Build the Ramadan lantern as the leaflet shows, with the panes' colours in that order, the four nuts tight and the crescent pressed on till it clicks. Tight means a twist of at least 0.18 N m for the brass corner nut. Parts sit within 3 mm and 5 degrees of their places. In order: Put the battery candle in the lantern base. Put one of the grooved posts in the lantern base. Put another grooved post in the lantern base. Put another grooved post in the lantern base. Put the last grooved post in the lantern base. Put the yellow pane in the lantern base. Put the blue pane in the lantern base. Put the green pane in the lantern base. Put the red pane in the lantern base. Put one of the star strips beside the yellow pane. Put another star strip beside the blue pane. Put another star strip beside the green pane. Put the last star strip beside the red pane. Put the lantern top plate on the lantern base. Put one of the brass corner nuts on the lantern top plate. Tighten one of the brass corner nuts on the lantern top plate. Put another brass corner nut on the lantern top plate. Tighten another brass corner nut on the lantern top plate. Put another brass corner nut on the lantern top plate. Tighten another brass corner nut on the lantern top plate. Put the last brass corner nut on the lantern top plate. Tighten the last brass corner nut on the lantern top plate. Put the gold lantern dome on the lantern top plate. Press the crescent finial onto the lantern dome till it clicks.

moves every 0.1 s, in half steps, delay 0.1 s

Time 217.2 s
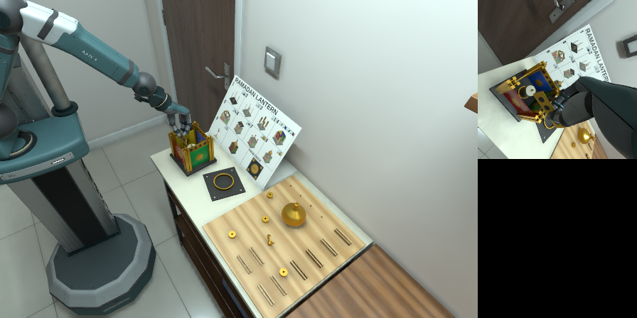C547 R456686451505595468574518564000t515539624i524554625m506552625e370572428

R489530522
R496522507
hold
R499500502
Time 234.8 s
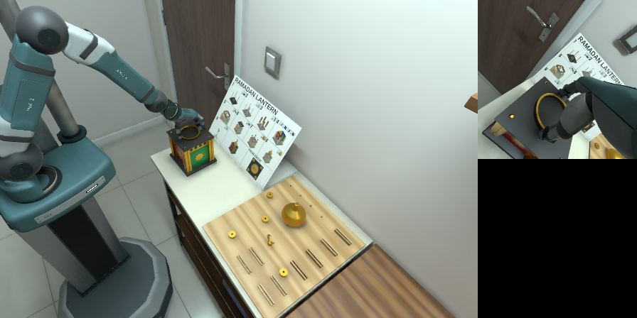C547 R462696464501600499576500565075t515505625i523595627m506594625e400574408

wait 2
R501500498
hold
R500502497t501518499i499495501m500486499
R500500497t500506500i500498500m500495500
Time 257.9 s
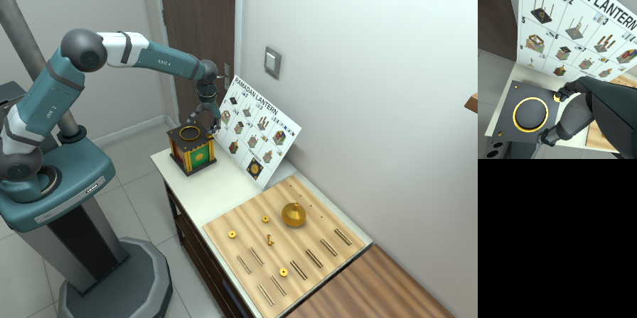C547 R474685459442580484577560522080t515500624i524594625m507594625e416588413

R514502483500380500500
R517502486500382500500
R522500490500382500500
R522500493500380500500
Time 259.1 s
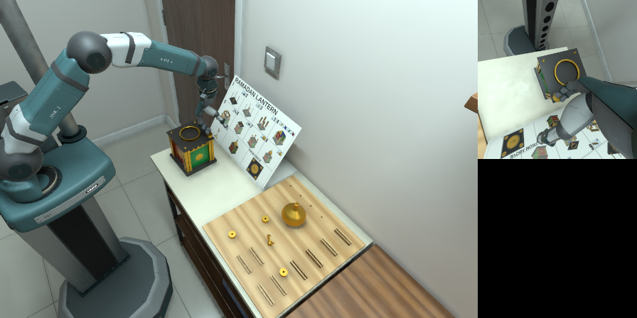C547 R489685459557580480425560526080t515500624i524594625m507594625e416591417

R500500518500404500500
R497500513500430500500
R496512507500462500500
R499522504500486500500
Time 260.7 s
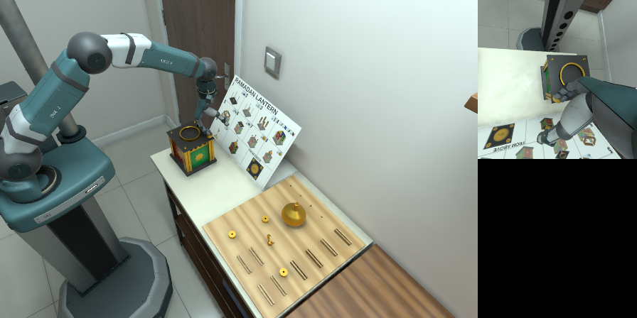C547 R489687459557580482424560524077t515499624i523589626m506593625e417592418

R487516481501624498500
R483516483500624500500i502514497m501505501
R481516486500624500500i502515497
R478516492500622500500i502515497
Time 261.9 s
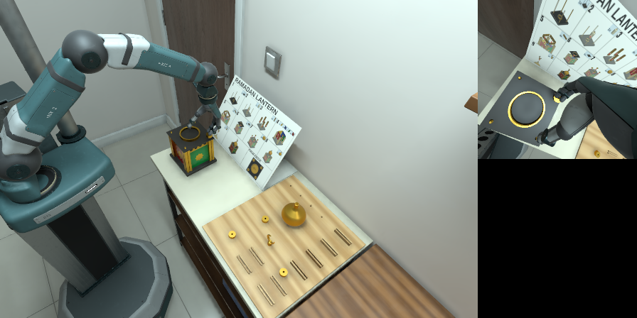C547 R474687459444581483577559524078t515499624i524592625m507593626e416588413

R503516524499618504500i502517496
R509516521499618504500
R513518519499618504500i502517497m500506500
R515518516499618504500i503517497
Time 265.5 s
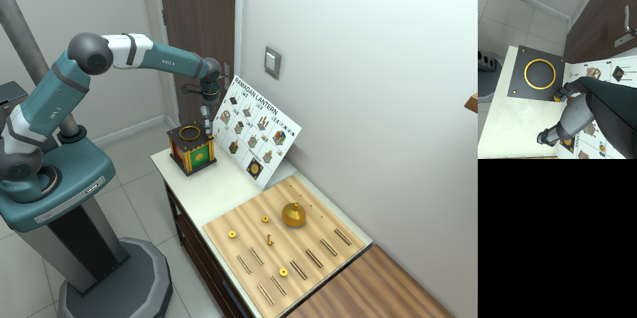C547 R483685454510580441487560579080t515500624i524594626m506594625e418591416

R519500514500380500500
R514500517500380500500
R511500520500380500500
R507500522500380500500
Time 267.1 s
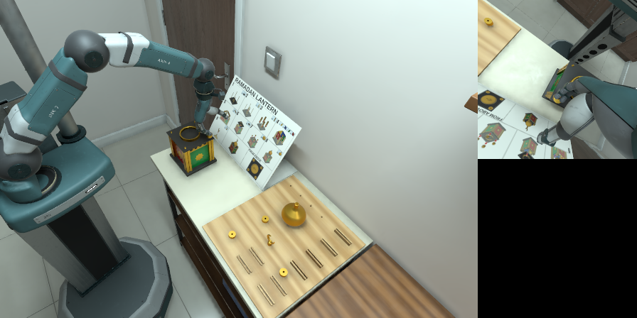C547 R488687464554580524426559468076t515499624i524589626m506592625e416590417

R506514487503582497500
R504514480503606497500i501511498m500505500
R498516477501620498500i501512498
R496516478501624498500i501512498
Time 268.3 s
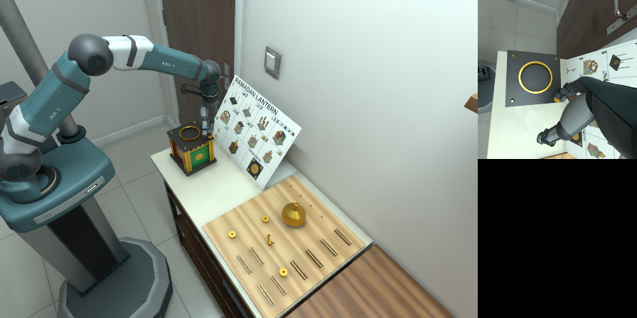C547 R479687454487580442518559578078t515499624i524591626m507593625e418591415

R483516514500622503500i501517496
R486516517499622504500i501518496
R491516519499620504500i501518496
R496516523499618504500i501518496
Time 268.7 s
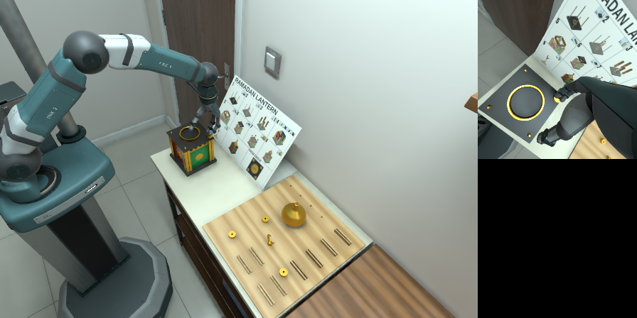C547 R474687458449581472571559539078t515499624i524592625m507594625e417589414

R500516524499620504500i501519496
R504516522499618504500
R509518521499618504500
R513518519499618504500i502519495
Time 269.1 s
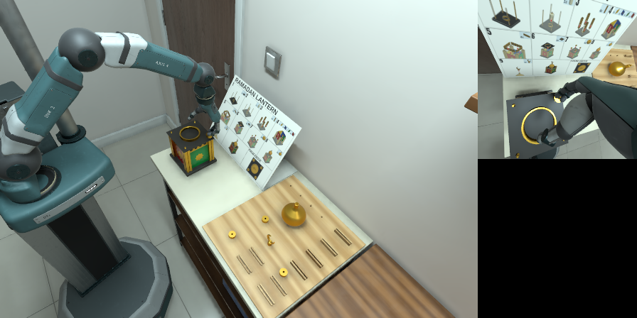C547 R474687464444581520577559476079t515499624i523592626m506594625e415587413

R515518516499618504500i502519495
R518518513499618504500
R522518508500618503500i502519495
R523518504500616503500i502519495m500505501
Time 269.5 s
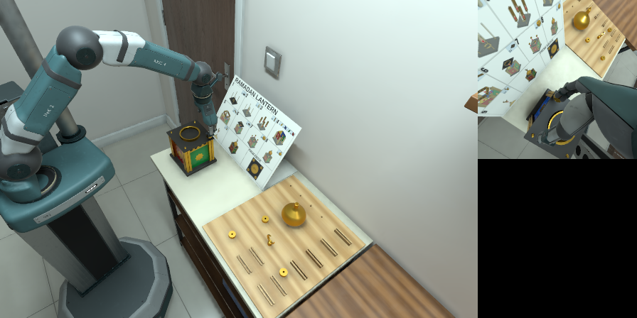C547 R478687469476580555534560428080t515499624i523593625m506595625e414586414

R523520498500618503500m501504501
R522520496500614503500
R518520494499596502500i502518496
R512520495500572500500i502518496m500503501
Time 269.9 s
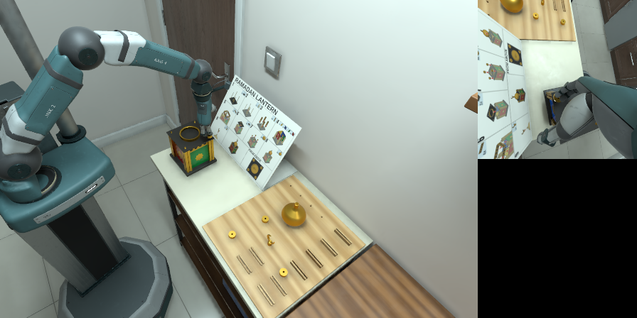C547 R484687469522580556472560426080t515500624i524594625m507595625e414588415

R507520495500540500500
hold
R501520498501506498500
Rm500502500
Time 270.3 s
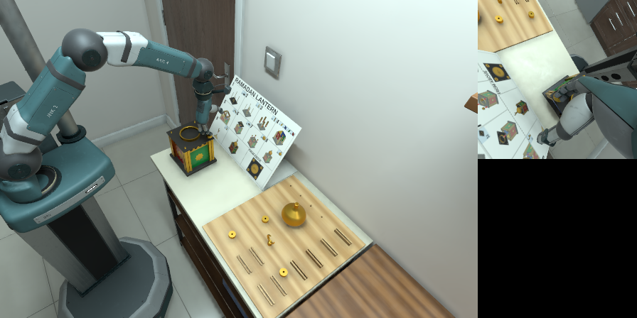C547 R487687468538580546449560438080t515500624i524594626m507595626e415589416

R500520500501502498500
R500518500t500506500i501505498m500496500
R500512500t500512500i500492500m500489500
R500504500t500512500i500490500m500489500
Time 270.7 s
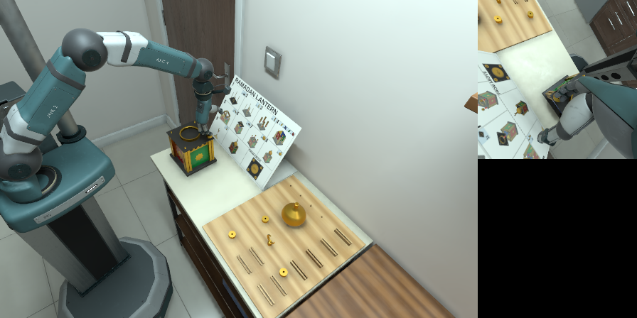C547 R487687468538580546448559438075t515502624i524592625m507593626e415589416

R503492503t500512500i500487500m500488499
R500484500501498498500t500511500i500488500m500488500
R498488496504482495500t500510500i500488500m500488500
R501498493505462491500t500500499i500499500m500499500
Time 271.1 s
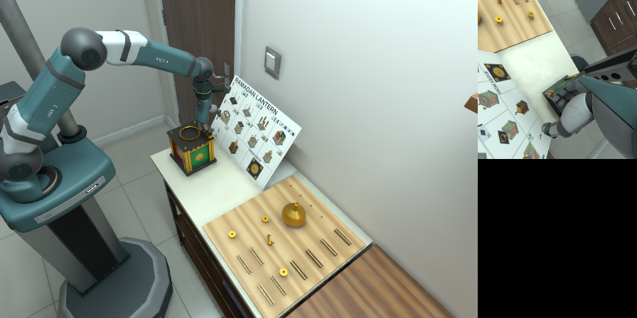C547 R487685468538580547450560438045t515517624i524577625m506577625e414588416

R501504490506438487500t500507499i499496500m500497499
R501506490506420481500t500502500i500497500m500497500
R501504490504410477500
R499504492501406474500t500502500m500498500
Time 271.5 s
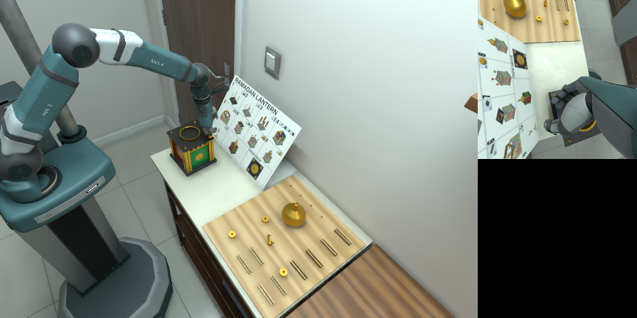C547 R486686467520574564489566426035t515522624i524572625m506572625e412584412

R499504492497406473500t501511498i499494499m500495498
R501506493494406471500t500501500i500499500m500499500
R500506494491406468500i500501500m500501501
R498508496488406465500t499495501
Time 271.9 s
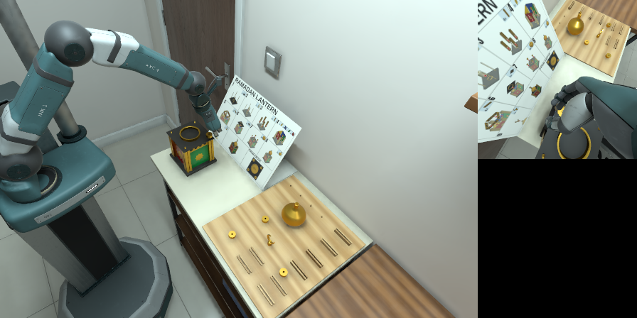C547 R485687466490575565549560437027t516527623i524569625m506569625e411581409

R497508497485408466500m500501500
R496508499480408465500
R494508500477408462500
R493506502476408458500
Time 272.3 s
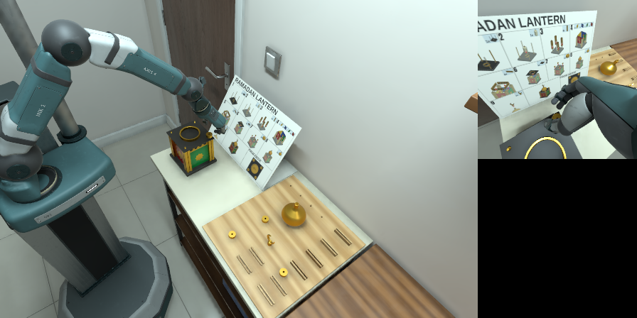C547 R484689464474587542591537479032t515523624i524571625m506571625e411580408

R490504502474408457500
R489504501470410455500
R489506501467410453500
R486508501465412451500
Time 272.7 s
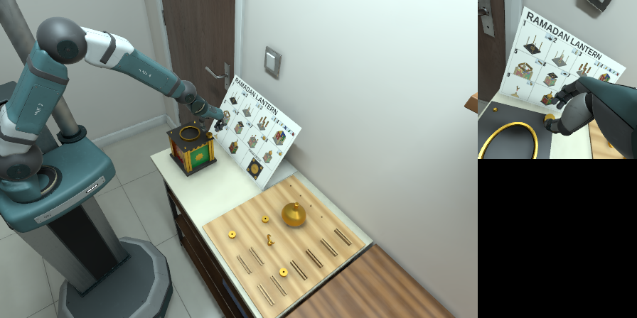C547 R483691463487599509593509537032t515523624i524571625m506571625e409579408

R483508501464414450500
R483506498461418450500
R486508498466434457500
R490510499475452468500
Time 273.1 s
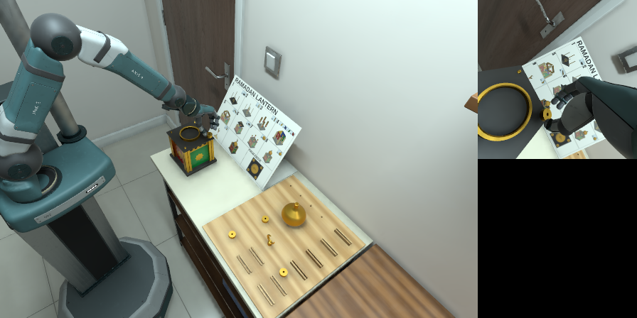C547 R481692462524596486557498582032t515523624i524571625m506571625e406578408

R494514500487474481500
R497518500
R498520499
R498518499
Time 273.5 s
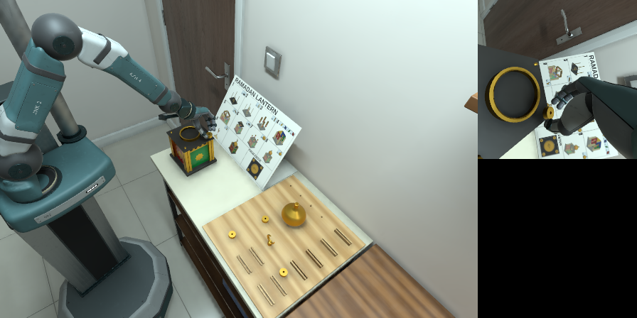C547 R481695462537591483543499590032t515523624i524571625m506571625e406578409

R500512500
R500506500
hold
hold
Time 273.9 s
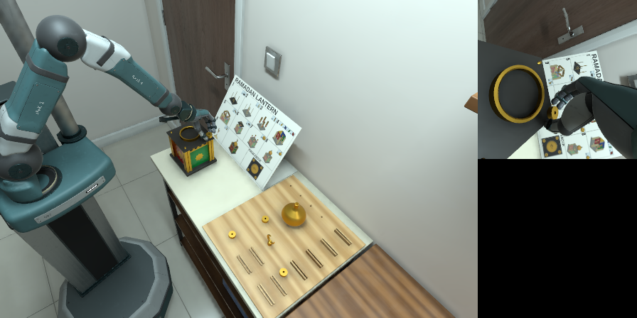C547 R481697462537591483543499590032t515523624i524571625m506571625e407579410

Rt500505500i500495500m500495500
hold
Ri500495500m500495500
Rt500504500i500495500m500495500
Rt500499500i500499500m500495500
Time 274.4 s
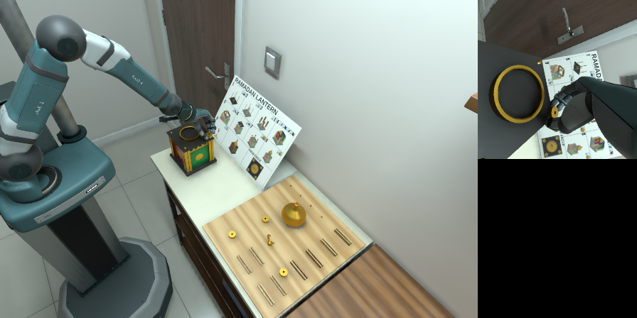C547 R481697462537591483543499590024t515527624i524567626m506565625e407579410

Rm500495500
Rt500501500i500498500m500499500
Rt501512497i499493498m500496498
R498502499t502523493i498488496m499491495
Rt503529489i498483494m499487493
R498502499499500502500t503528490m499488494
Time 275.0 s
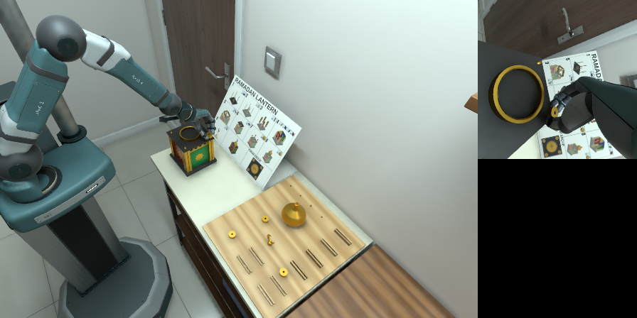C547 R481697462537591483543499590020t515528624i524566626m506561625e407579410

R498500499502508507500
R500500497505518515500
R503500497513530525500m500489495
R505500497519542530500
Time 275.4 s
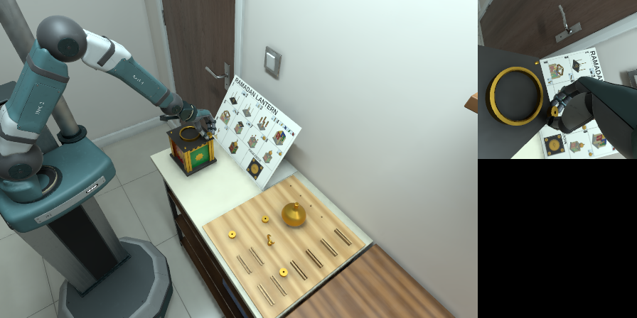C547 R481697462532593483548499588019t514529624i524566626m506561624e407579410

R504498495524550531500
R504498495528552529500t507526490m499488495
R501498496530554526500
R503498497532556525500
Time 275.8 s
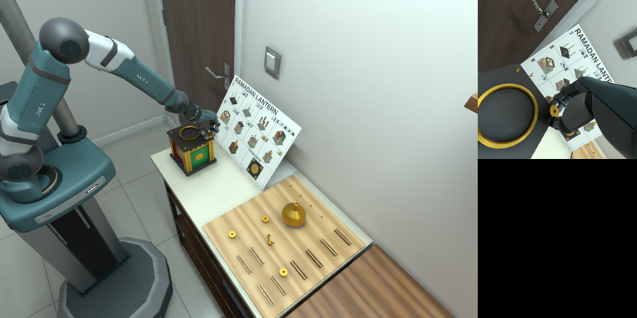C547 R482697461508599493574499567016t511531623i525563625m507561624e409580409

R502500494534556522500t510525491
R502500494537554516500
R501500493538552511500
R500500494539548510500
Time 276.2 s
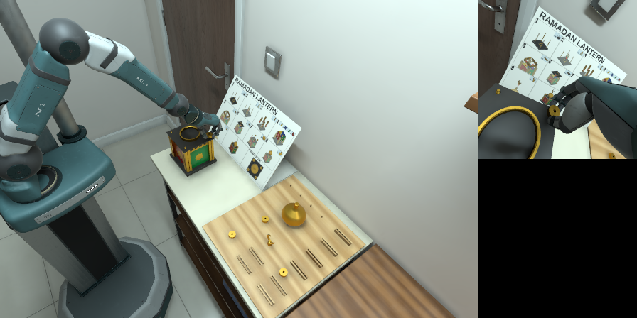C547 R481697461495599516594499535015t512531623i525562625m506561624e410580408

R500502494533538508500
R498502496523526504500
R498502499513514503500t512525490m499487495
hold
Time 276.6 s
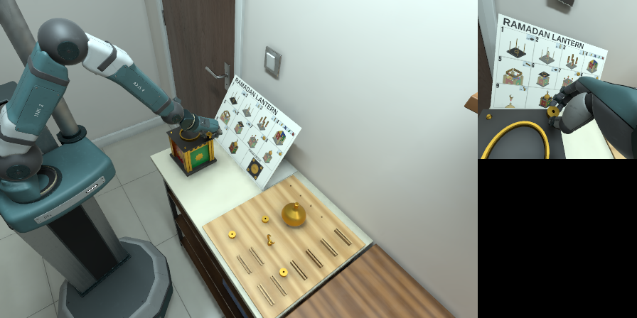C547 R482697461497592538600499509015t510531623i525562625m507561624e410579407

R499502502502502501500
hold
Rt510519494i497491497m499490496
Rt504507499i499497499m500497499
Rt500499500i500501500m500501500
Rt500497500i501503500m500503500
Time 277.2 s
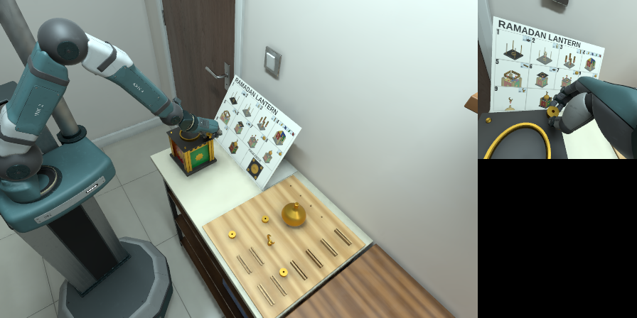C547 R482697461498591540600499507017t510530624i524562625m507562624e410579407

Rt501495500i501505500m500505500
Rt503492500i500508500m500508501
Rt504494500i499506500m500509501
Rt503497501m499508502
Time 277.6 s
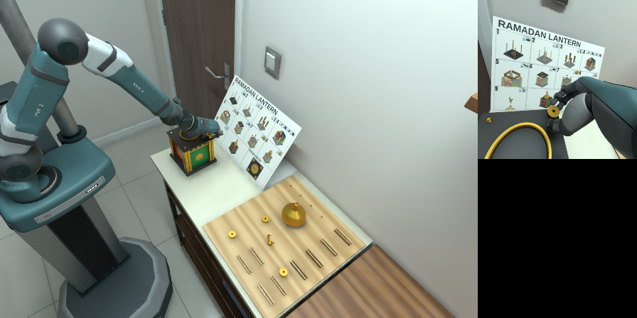C547 R481697461498591541600500506030t512524624i525569625m507568624e410579407

R499500502498498499500m499506501
R500500503489488498500t501500501m500500501
R502500504476474498500t501500500m500498500
R502498507461454490500t501500500m500497500
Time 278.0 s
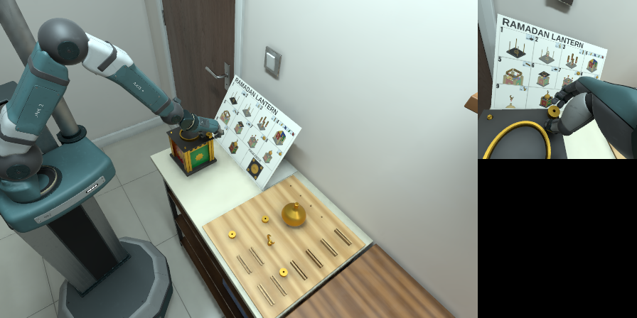C547 R481697461496593536599499512035t515522625i524571625m506573626e410579407

R499498510451436484500
R496498510447424475500
R495500509450420470500
R491500508453420462500
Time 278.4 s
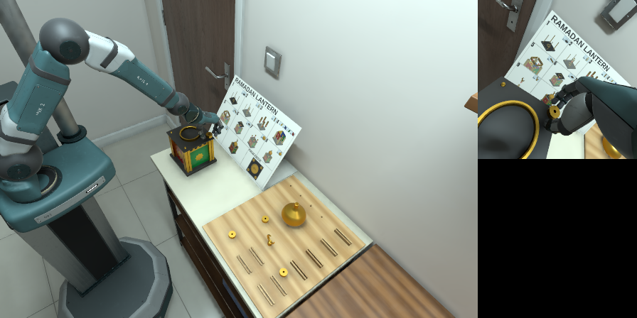C547 R481697462501600501583499555034t516523624i524571625m506571626e409580408

R489502506460424458500
R490502502470440461500t499500500
R492502501481460470500
R496502502490480484500
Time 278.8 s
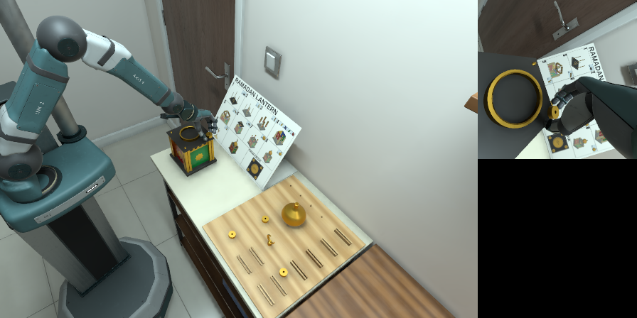C547 R481697462532593483548499588034t515523624i524571625m506571626e408579410

R499502502497492495500
hold
hold
Rt500505500i500496501m500494500
hold
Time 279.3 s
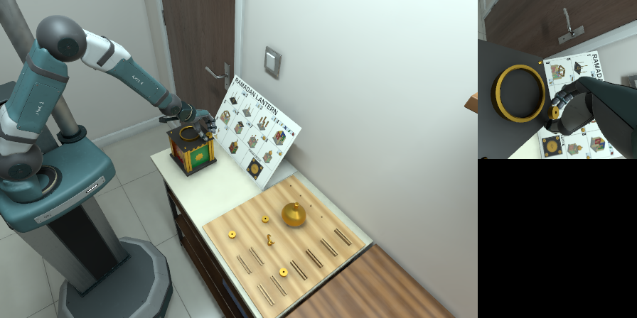C547 R481697462537591483543500590033t515523624i524571625m506571626e407579410

Rt500505500i500495500m500494500
Rt500505500i500493500m500494500
Ri500493500m500494500
Rt500499500i500493500m500494500
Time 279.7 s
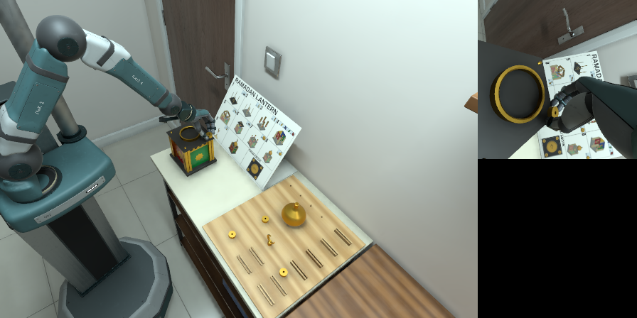C547 R481697462537591483543499590022t515528625i524567626m506563626e407579410

Rt501510497i499494497m500495497
Rt502522493i498489496m500491495
R498502496499502502500t503530488i498485494m499488493
R500500497502508507500t503529489
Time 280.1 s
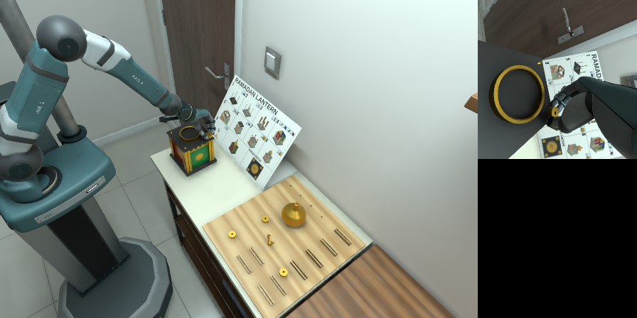C547 R481697462537591483543499590020t515529624i523566626m507561625e407579410

R501500498507518514500i498483494m499487494
R503500497513530525500
R505500497519542530500m500488495
R505498497524550531500
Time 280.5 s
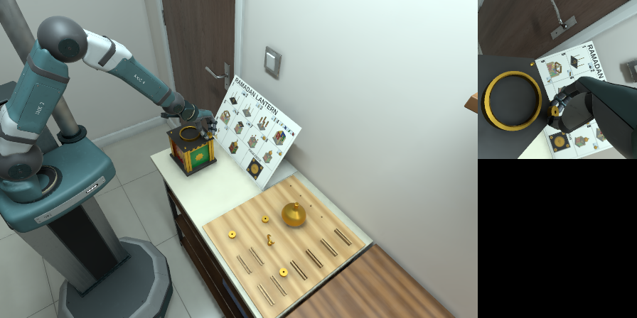C547 R481697462523596485557499582017t513531624i523565625m506561625e408580410

R504498495526552531500
R504498495529554528500t507527490i498487496m499487494
R502500494532556525500
R501500493535556520500t510527490
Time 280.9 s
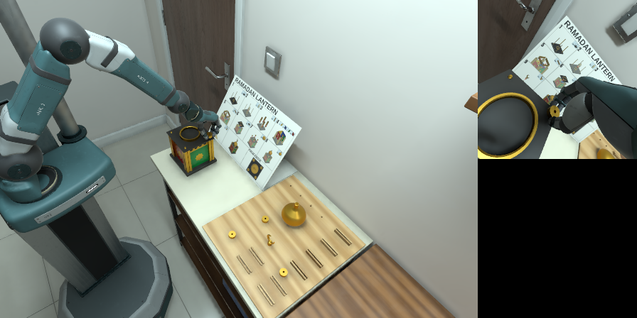C547 R482697462501600500583499556016t510531623i523562625m506561625e409580409

R501500493537554516500
R500500494539552513500t512525490
R500502494538548511500
R500502494533538508500t516525491i498487495
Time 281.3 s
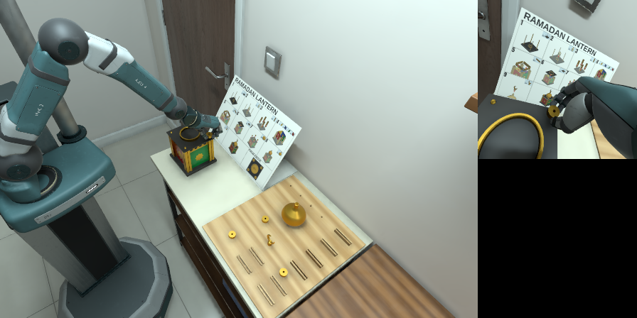C547 R481697461495596527597499522013t506533622i524563625m505560624e409580407

R498502499524526505500
R499502504514514502500t517523492i498485495m500490496
hold
hold
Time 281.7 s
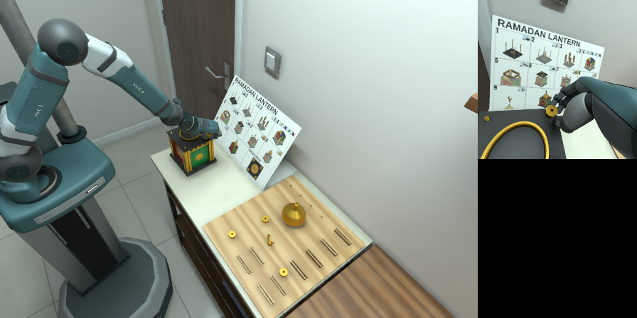C547 R482697460498592540600500506010t507536622i524563625m506559624e410579407

Rt518522491i497484494
Rt513517494i497488496m500492497
Rt505506499i499496499m500498499
R499498507t498497500i500500499m500506502
